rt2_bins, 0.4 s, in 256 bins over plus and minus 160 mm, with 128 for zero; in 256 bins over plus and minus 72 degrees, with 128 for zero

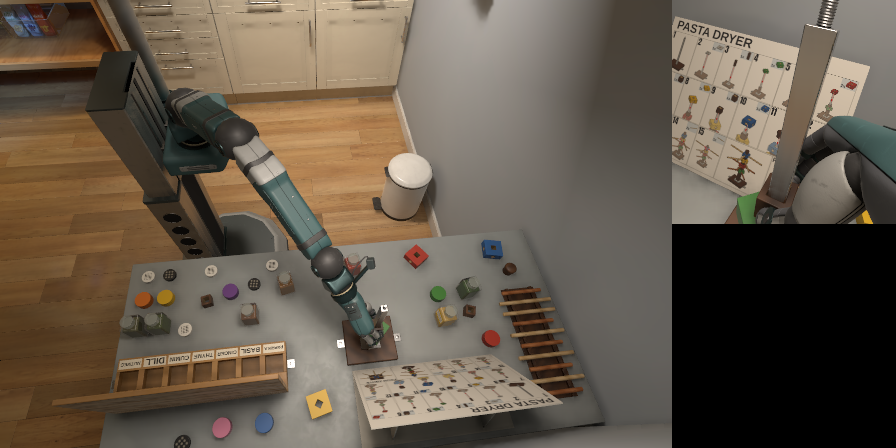R 532 -656 177, 50 -2 -86, 1 -100 2, 25, tips 15 26 124, 21 66 125, 5 66 125. Base. Camera 364 -888 1115, 9 50 -86, 99 -13 3

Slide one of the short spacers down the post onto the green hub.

0 128 128 122 128 128 128 228 129 128 129 128 128 128 128 128 128 128 128 128
